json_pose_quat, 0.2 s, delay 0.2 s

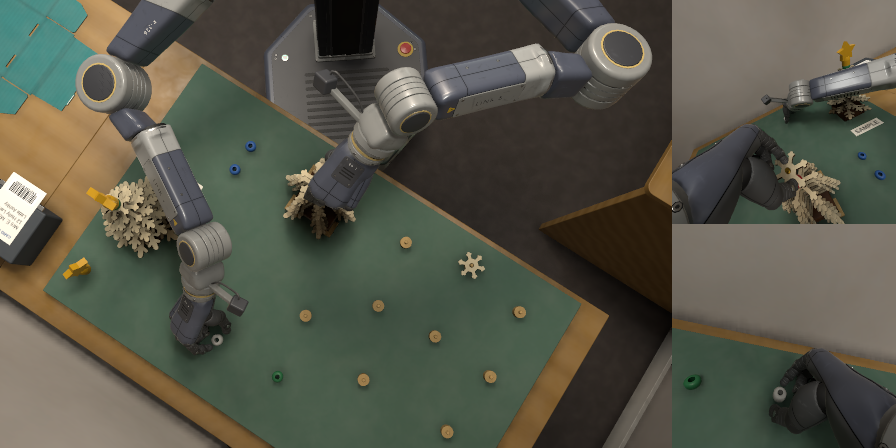R 710 -309 28, 34 25 -91, 66 -75 4, 17, tips 16 24 125, 15 69 125, 7 44 74, -10 40 66, -21 39 59. L 466 -94 219, -11 -22 -97, -81 59 -4, 12, tips 16 -26 124, 16 -63 125, 6 -44 68, -10 -41 61, -21 -40 55. Base. Camera 651 -78 1173, -12 1 -99, 7 100 0
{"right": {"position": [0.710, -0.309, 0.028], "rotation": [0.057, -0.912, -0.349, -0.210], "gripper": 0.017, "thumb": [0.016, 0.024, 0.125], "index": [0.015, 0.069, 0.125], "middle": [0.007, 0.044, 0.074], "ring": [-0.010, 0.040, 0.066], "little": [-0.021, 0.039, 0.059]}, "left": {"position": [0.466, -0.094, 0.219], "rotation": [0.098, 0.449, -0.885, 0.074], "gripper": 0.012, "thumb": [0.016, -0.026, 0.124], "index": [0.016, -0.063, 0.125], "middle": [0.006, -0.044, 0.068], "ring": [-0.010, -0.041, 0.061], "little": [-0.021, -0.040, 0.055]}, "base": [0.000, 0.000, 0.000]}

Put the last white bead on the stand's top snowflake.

{"right": {"position": [0.710, -0.310, 0.026], "rotation": [0.055, -0.912, -0.348, -0.209], "gripper": 0.007, "thumb": [0.015, 0.031, 0.124], "index": [0.015, 0.062, 0.125], "ring": [-0.010, 0.040, 0.065]}, "left": {"position": [0.466, -0.094, 0.187], "gripper": 0.000, "thumb": [0.016, -0.032, 0.123], "index": [0.016, -0.058, 0.124], "middle": [0.006, -0.044, 0.069]}, "base": [0.000, 0.000, 0.001]}
